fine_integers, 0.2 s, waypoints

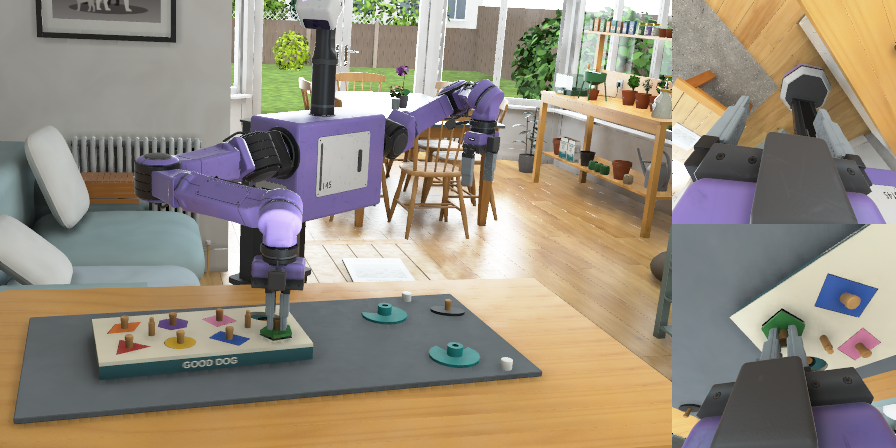R 423 -519 70, 0 0 -100, -77 -64 0, 13. L 350 280 228, 0 0 -100, 0 -100 0, 94. Base. Camera 1431 -1553 658, -62 74 -26, 75 66 5
42273,-51909,6955,-28478,13260,-51,1346,35017,27993,22848,-31415,-4,-3,9400,0,0,0

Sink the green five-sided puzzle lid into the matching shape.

42307,-51914,5889,-28483,13246,-61,47,34990,27996,22828,-31421,-15,-3,9400,0,1,-3
